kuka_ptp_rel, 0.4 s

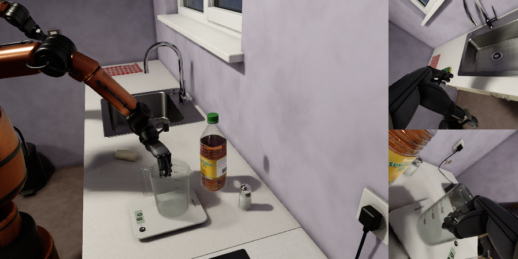R joints 76 55 13 72 76 -54 -49, 142 -788 116, -18 -22 -96, -55 -78 29, 0, tips 15 32 104, 18 43 106, 6 40 104, -10 41 102. L joints -9 43 42 107 -87 63 95, 458 -89 370, 0 0 -100, -100 0 0, 81, tips 13 10 103, 18 -89 104, 3 -89 105, -11 -90 102. Torso joints 353. Camera -554 -1180 681, 82 34 -46, 37 -93 -4

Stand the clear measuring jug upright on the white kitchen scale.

R: PTP_REL {A1 -0.02, A2 -0.88, A3 0.07, A4 0.71, A5 0.30, A6 -0.11, A7 -0.21}
R: GRIP(11.5)
R: SET_thumb({thumb_x 0.5, thumb_y -30.3, thumb_z 9.4})
R: SET_index({index_x 1.2, index_y 26.4, index_z 6.2})
R: SET_middle({middle_x 3.5, middle_y 16.5, middle_z 3.7})
R: SET_ring({ring_x -0.3, ring_y 15.9, ring_z 1.4})
